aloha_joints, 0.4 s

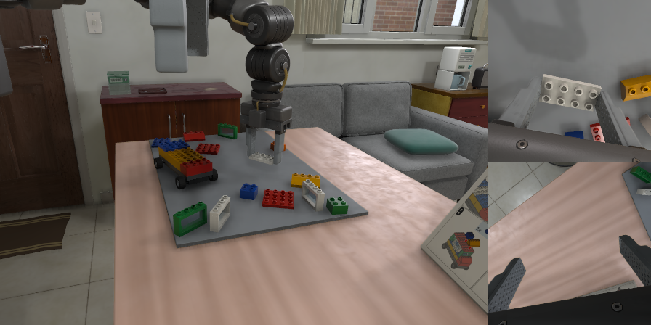R joints 147 2 -135 110 -33 42 -164, 457 -74 1162, 0 0 -100, 0 100 0, 110. L joints 92 45 -110 87 -71 2 7, 550 390 890, 1 0 -100, 82 -57 1, 63. Torso joints 762. Base. Camera 510 -375 1184, -1 92 -38, 100 2 2
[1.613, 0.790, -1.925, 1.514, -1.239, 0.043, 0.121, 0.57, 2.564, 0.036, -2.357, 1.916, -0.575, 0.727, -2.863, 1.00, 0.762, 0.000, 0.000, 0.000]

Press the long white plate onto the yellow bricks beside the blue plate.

[1.727, 0.949, -1.978, 1.895, -1.276, 0.000, 0.808, 0.47, 2.561, 0.034, -2.360, 1.918, -0.572, 0.722, -2.861, 1.00, 0.764, 0.000, 0.000, 0.000]
